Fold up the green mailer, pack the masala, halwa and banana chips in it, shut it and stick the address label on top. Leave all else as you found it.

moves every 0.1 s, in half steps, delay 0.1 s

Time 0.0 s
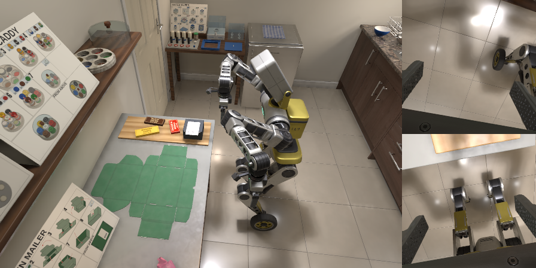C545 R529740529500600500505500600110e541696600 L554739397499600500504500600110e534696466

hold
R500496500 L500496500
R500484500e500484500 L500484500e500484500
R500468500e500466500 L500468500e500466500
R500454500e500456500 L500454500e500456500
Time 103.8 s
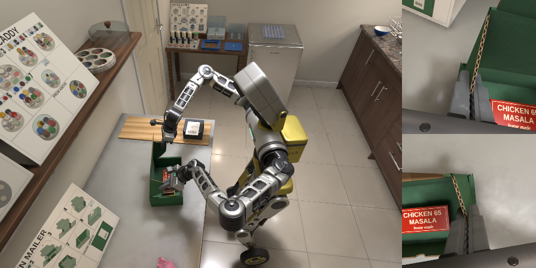C545 R448749471460592496486498599002e503678534 L453753413420560495493500600002e524700352

R515514491492526521500 L508530505503484532500
R517518494492522523500 L508534501503488532500
R519520494491518525500e500496496 L508538499501492532500e488550515
R519524496493514529500e496498481 L508540497499496532500e491546513
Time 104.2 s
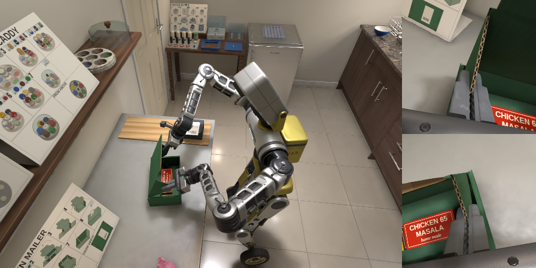C545 R451752469441581499502503600002e503676532 L455757415408537489485494599002e521710355

R516526498495510530500e489516487 L505540494497498530500
R514526497495504530500e482538496 L503540492497500526500
R510528499497502528500e479546494 L501540492496502524500
R508528499499500528500e479550492 L501538488490506521500
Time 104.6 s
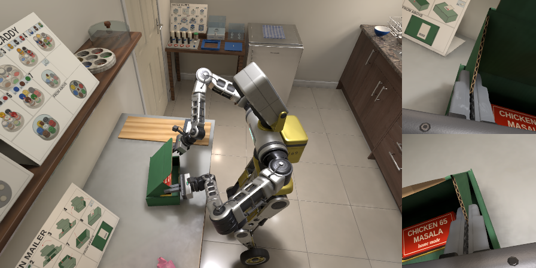C545 R455758469423564500505507600002e499682529 L456762414401512490489492599002e520720358

R506528499501496528500e480558494 L499534486484510517500e511528495
R504526502505492527500e484556500 L497526488489506505500e511518491
R502518504510488523500e490546503
R500510504509492515500e494528501
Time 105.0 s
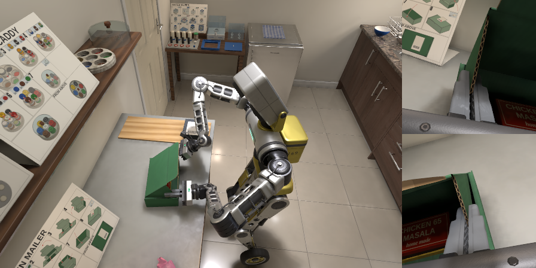C545 R456763469413548497498503600002e496694528 L456766413400501495495498600002e521724358

Re498514502 L500508496499500494500
hold
hold
R498500500500500502514
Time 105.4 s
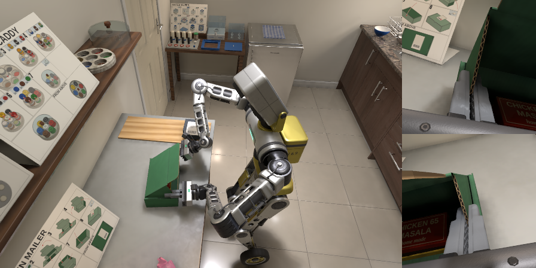C545 R456764470411546497497501600002e496695529 L456766413400501496496499600002e522724357

hold
R500502500
hold
R506498499
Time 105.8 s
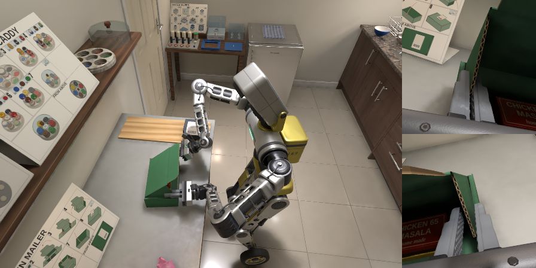C545 R456764470411545496497502600016e496696529 L456766413400502496496499600002e522724357

R536482500e501508514
R562466504502498498500e504500520
R546468521515490487500
R517474536528482477500
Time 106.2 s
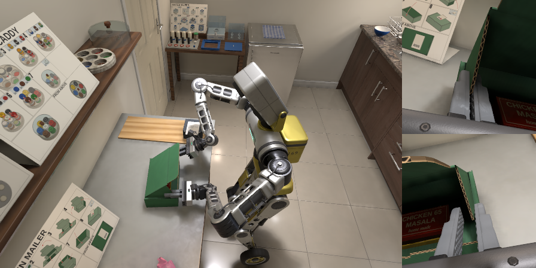C545 R465759472413549496493497600016e497693533 L456766413400502496496499600002e522724357

R502474540533480471500
R500474536533478469533
R497472526531474471500
R494472520529470473500
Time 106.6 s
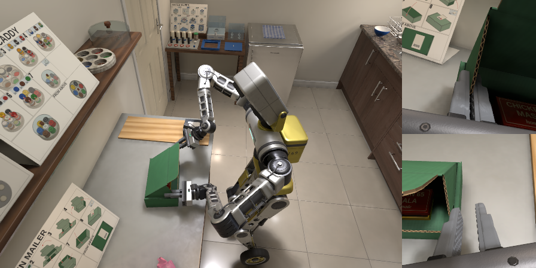C545 R465753479426568496473476593048e506680544 L456766413400502496496499600002e522724357

R493472513529468473500e536450518
R491470507529468473500
R490468501527468475500
R490470499527466475500
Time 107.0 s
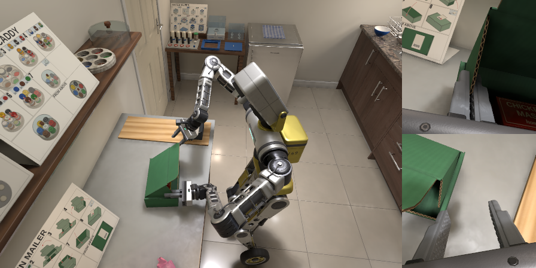C545 R463746481443582496446467578049e512671547 L456766413400502496496499600002e522724357

R488472495525464474500
R487474491520462476500
R487480487516458477500
R486484483514456477500
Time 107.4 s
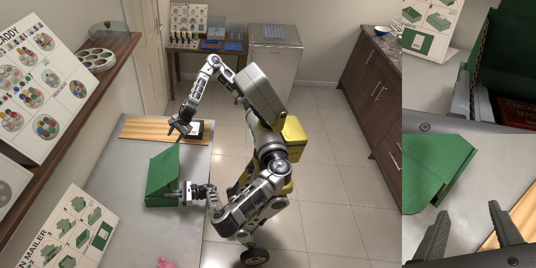C545 R461740479460591495421468553049e512670545 L456766413400502496496499600002e522724357

R484484476514456479500
R487488471512456481500
R491492449510462485500e473506449
R494494423505468488500e471504429
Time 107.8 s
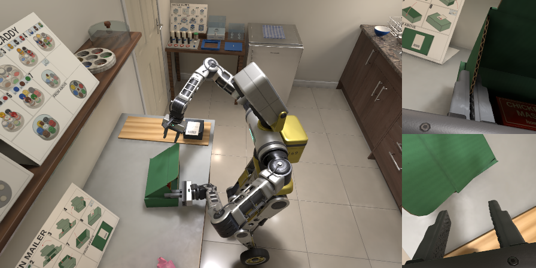C545 R458737472476597493405478523049e507672538 L456766413400502496496499600002e522724357

R500498400503472490500e470508417
R505502392501474492500e473514411
R505502390501474492500e479518407
R506506398501476494500e485522412
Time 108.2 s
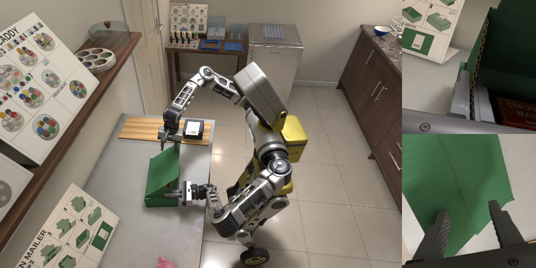C545 R459737449485598490401485502049e501675518 L456766413400502496496499600002e522724357

R510520439498486496500e491518451
R516532479
R514536499
R510536501 L500502500500498496500
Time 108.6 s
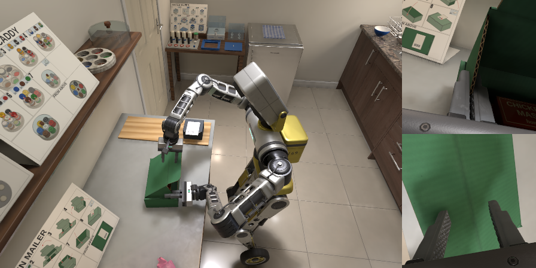C545 R462742441487599489401487496049e500678512 L456767412400502495495499600002e522724357

R504538502
R498536502 L498498502
R492534501
R488532501
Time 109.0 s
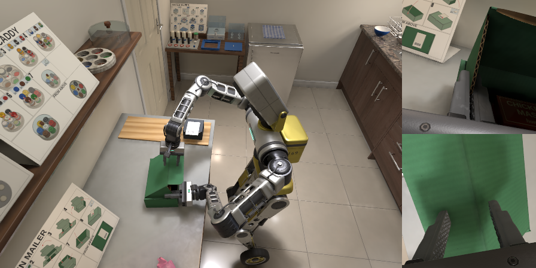C545 R462748441488599489401488496049e498681512 L456767412400503495495498600002e522724357

R486530503
R486526503500500504495
R484522502501500512500
R484518502500502522491
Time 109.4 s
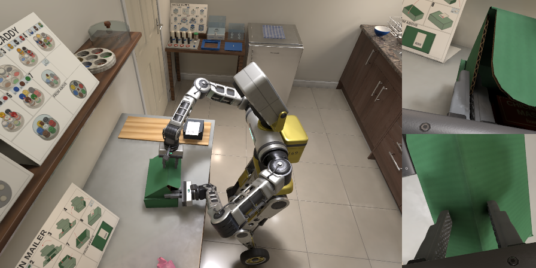C545 R460751441485598489401484495046e498683511 L455767412400503494494499600002e522724357

R484518502499502530500e510476503
R486518503499502534490
R486514503499500534500
R490514503497500532490
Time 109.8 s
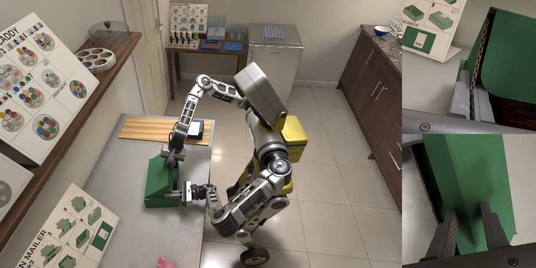C545 R457752441462592489408461496030e500677511 L455767412400503494494499600002e521724357

R486512503497500534500
R490512503499500534490
R487510505498500536500
R490510503499500532493
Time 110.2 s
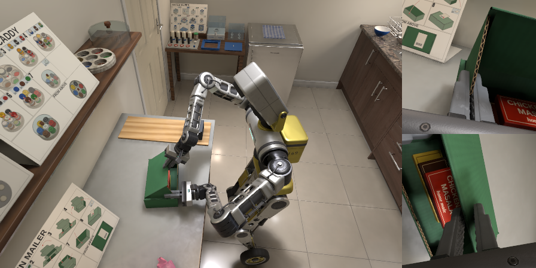C545 R454752441435575487425434496007e503672508 L455767412400503494494499600002e521724358

R492510503498500518493
hold
hold
hold
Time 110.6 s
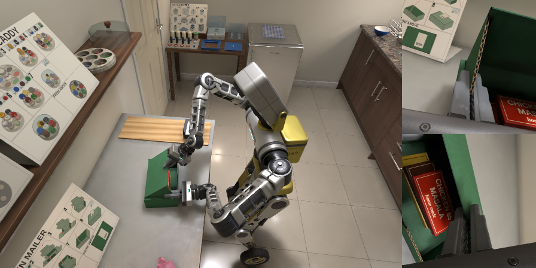C545 R454752441431571487429430496006e503672507 L455767412400503494494499600002e521724358

R500512504500502498490
hold
hold
R500512504498502496500
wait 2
L500498502502502500514
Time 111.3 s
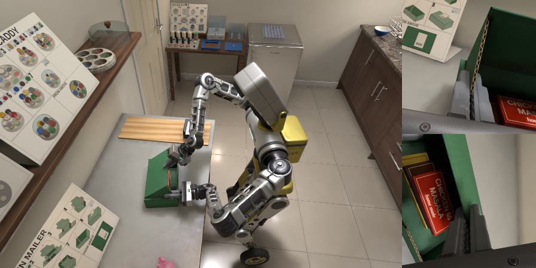C545 R454752441431571487429430496005e503672506 L455767412400503494494499600002e521724358

hold
hold
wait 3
R498510504 L500504498
hold
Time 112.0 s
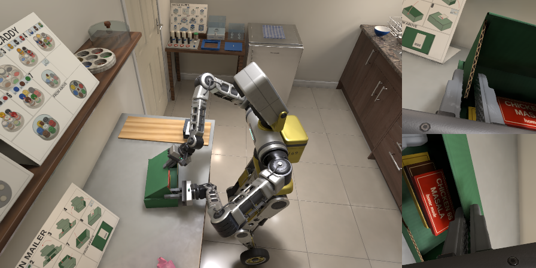C545 R454752441431571487429430496005e503672506 L456766413400503495495498600016e522724357

L522504500
R498510504 L564502504e526528480
R500514504500500500510 L584502502e539540472
R504518504499500510504 L573498493e541534472
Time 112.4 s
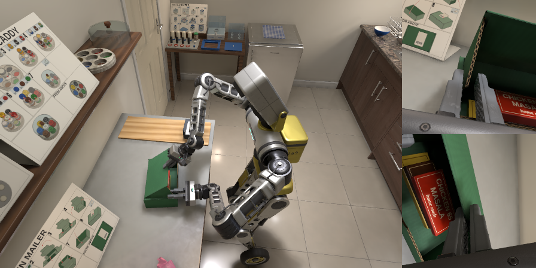C545 R454752441430570487429429497005e503672506 L465767413400503495495498600016e526729354

R506520505498502516500 L547492469
R508518503498502518500 L523482432
R510522503498500516500 L507480428
R514528503499500514500 L502490462
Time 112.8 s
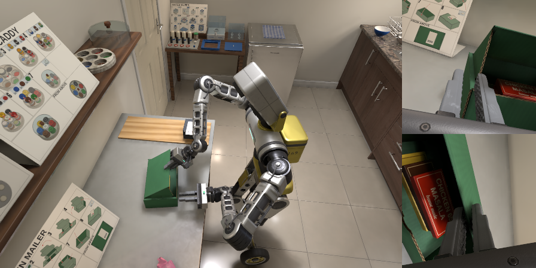C545 R456755441422561487439421497010e502675502 L474764403400503495495498600016e538726343

R516532504498500502514e488526499
R518532504499498486500e488520515
R516526504501498474511
R516524504501498470500
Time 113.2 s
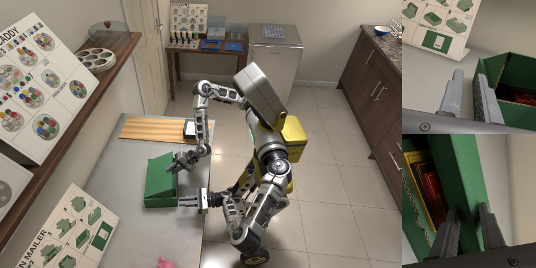C545 R459761441424563486437422497035e500679504 L474763401400503495495498600016e539725342

R514520501501498470506
R514516501501498472500
R512512501503498472510
R512508503503500468500
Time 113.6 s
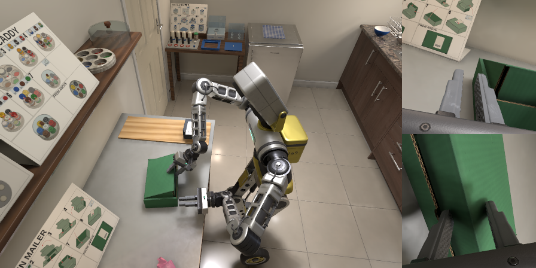C545 R462765441439578485422438495052e499679507 L474763401400503495495498600016e539726342

R512504501501500468510
R512506501501500474500
R510506501502500478500
R510506501502500478500e496510504
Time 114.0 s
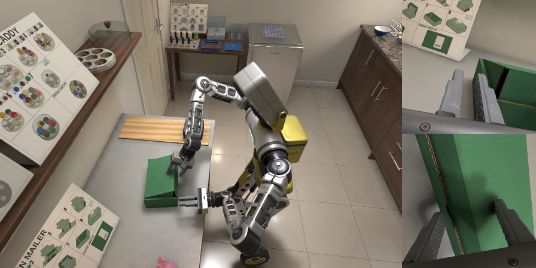C545 R465766442458590487410457494062e499680510 L474763401400503495495498600016e539726342

R510506501502500478505e496510504
R510508501502500478500
R508510501500500478500
R508510501500500480500
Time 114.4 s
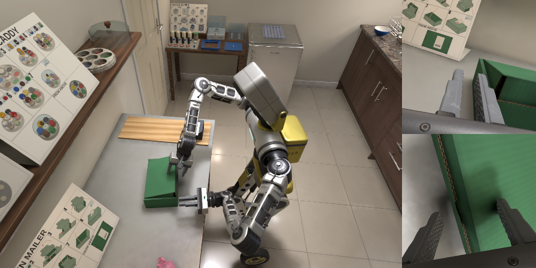C545 R466767442472595488405471493068e497683512 L474763401400503495495498600016e539726342

R506510501502500476500
R506512501503500470500
R506518501503500468503
R504524500503500474500
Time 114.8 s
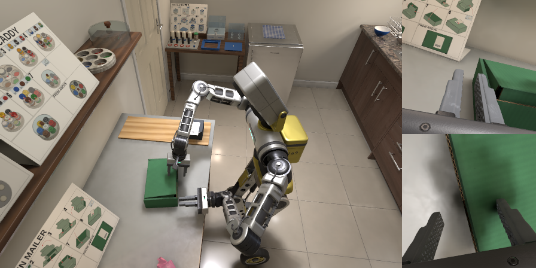C545 R468769442491599489401490493068e495691511 L474763401400503495495498600016e539726342

R500520500502500484500
R500512500
R500482500
R500438500e508464505
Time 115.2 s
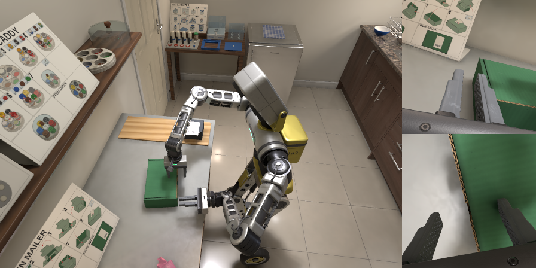C545 R468772442501599490400500493071e495694511 L474763401400503495495498600016e539726342

R498428500e511456507
R500462500
hold
R498500500
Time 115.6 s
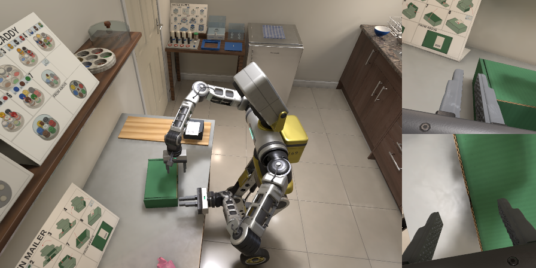C545 R468761442501599490400500493071e496688511 L474763401400503495495498600016e539726342

hold
R496494500498508500500 L508490523489508507500
R486488499496524502500 L520472566474520520500e489522513
R480482500496534504500 L527462595465530529500e482528522
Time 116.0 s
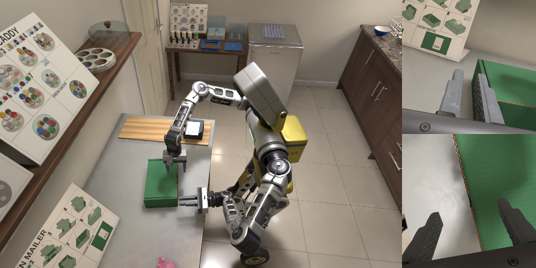C545 R467760442500599489400500498071e496687512 L475762405400499499499504600016e538728344

R480480502495538506500 L530462603463534530500e475522528
R478482502495538506465 L532472606461534532500e471518529
R478484504496536504500 L534482608461534532500e475524532
R477488508496536504500 L532492608463534530500e477526534
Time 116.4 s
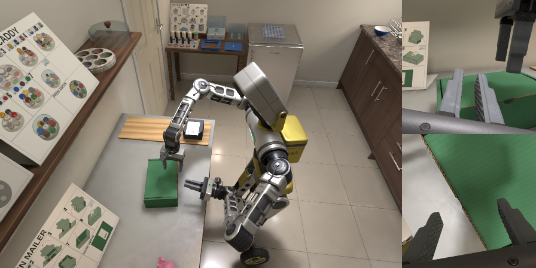C545 R463756442493599486404497526041e497684512 L482754428406479527519535592016e532733350

R475492512495538506500 L529498609463532530500e466516539
R474494516495538506500 L527502611461534532500
R474494516494536503500 L521504613461534532500e466506541
R474492516494536503500 L513506612463534530500
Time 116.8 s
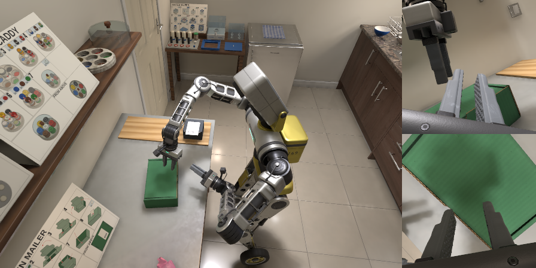C545 R457754445486598486415495552036e498681514 L488754452423471557527565571016e524736359

R475492514495536506500 L505508611463534530500
R477494514495536506500 L499508612461534530500e447470565
R476496516496536504500 L495512614461532530500e445460573
R474494516496536504500 L493512614461532530500e450456579
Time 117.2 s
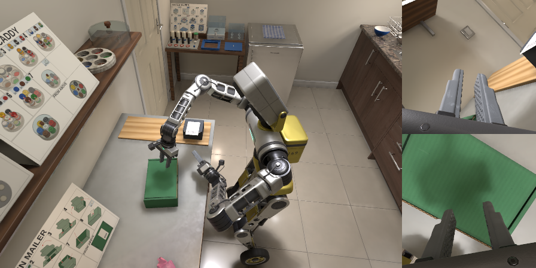C545 R452753448479597487433495574036e499680515 L489756477447475581523588542016e514731373

R475492514496538504500 L491512614461532528500e455450584
R477492514495538506500 L491516612461534528510e463452589
R476494516495536506500 L491528610461534530500e470452600
R474494516496536504500 L492526582470524523500
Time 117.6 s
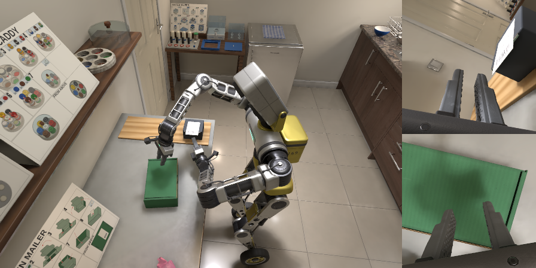C545 R446751452472595491460497592036e500678514 L488760505478494597504600507026e505721394

R474494516496536504500 L494512538485510511500
R477494514495536506500e496502498
R477494512495536506500 L498500496
R481496512496528504500
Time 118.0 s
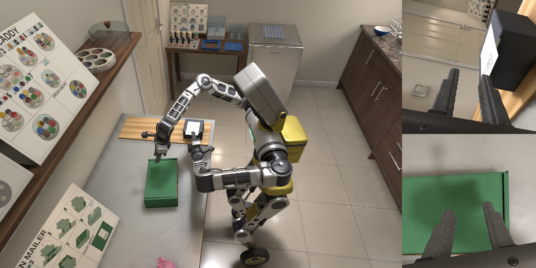C545 R441750454467594496484499599036e500678513 L487762510483500598499600500026e504719399

R489498507498514502500
hold
hold
hold
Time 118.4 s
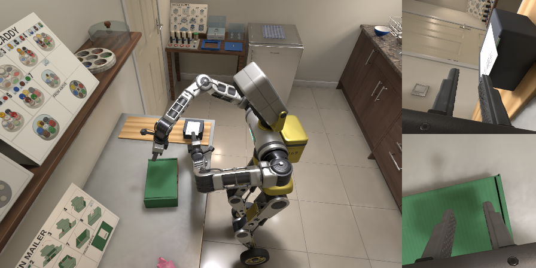C545 R439750456466594497493500600036e500678512 L487762510482500598500600500026e504719399

hold
L499526510
L496550524e507546527
L494544542e510552537
L491522551e510536543
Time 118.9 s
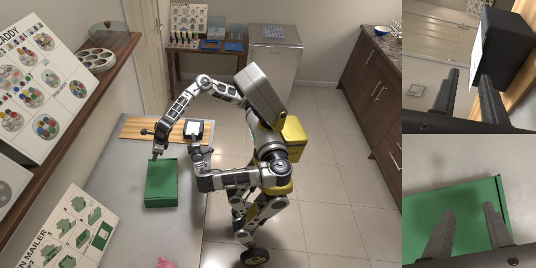C545 R439750456466594497493500600036e500678512 L486769515482499598499600500026e506726404

L494508536e505516531
L499502512e501504510
Le500498500
hold
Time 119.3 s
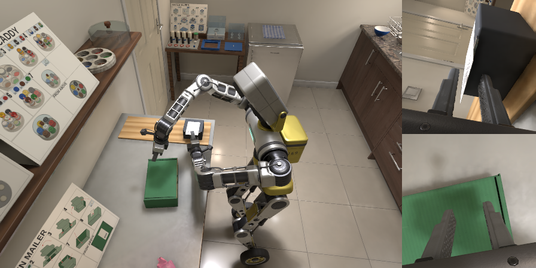C545 R439750456466594497493500600036e500678512 L485770519482500598499600500026e506728408

L500502500498500500493
hold
L500500500500502500493
hold
